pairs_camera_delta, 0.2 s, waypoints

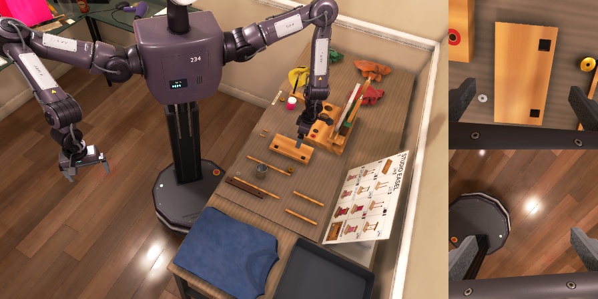R -467 84 1056, -3 60 80, -95 22 -21, 110. L 364 -58 1425, -3 60 80, -46 70 -54, 110. Base. Camera 2000, 3 -61 -80

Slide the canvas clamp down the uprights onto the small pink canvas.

R: position x=+1 y=+0 z=+0 rotation rx=+0.0 ry=+0.0 rz=+0.3 | L: position x=-1 y=+18 z=+24 | base forward=+0 left=+0 turn_left=+0.0
